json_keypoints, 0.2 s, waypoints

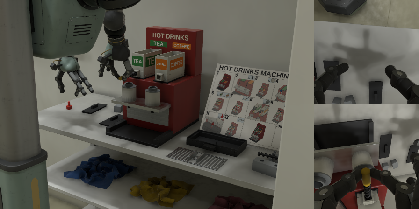R 419 65 244, 32 17 -93, -9 99 15, 9, tips 0 -16 144, 23 77 145, 0 11 146, -23 77 145. L 385 317 150, 0 -1 -100, -8 100 -1, 61, tips 0 41 145, 23 -102 129, 0 -38 146, -23 -103 129. Base. Camera -630 -861 576, 77 56 -30, 59 -81 2
{"right": {"points": [380.3, 45.0, 356.0, 420.0, 50.7, 241.9, 417.3, 79.6, 246.1], "thumb": [0.0, -15.5, 144.0], "index": [23.0, 77.5, 145.4], "middle": [0.0, 11.5, 145.9], "ring": [-23.0, 77.5, 145.4]}, "left": {"points": [385.1, 318.6, 270.3, 381.3, 357.8, 149.9, 387.8, 276.9, 150.7], "thumb": [0.0, 40.6, 144.7], "index": [23.0, -102.2, 129.5], "middle": [0.0, -38.2, 146.2], "ring": [-23.0, -102.6, 129.1]}, "base": [0.0, 0.0, 0.000]}

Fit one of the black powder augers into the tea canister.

{"right": {"points": [418.8, 36.1, 354.2, 457.4, 58.0, 242.3, 455.6, 77.3, 247.2], "thumb": [0.0, -1.6, 138.7], "index": [23.0, 77.4, 145.5], "middle": [0.0, -11.0, 134.4], "ring": [-23.0, 77.4, 145.5]}, "left": {"points": [385.0, 317.9, 270.6, 381.3, 357.4, 150.3, 387.8, 276.3, 151.0], "thumb": [0.0, 40.3, 144.7], "index": [23.0, -102.5, 129.2], "middle": [0.0, -38.4, 146.2], "ring": [-23.0, -102.6, 129.2]}}
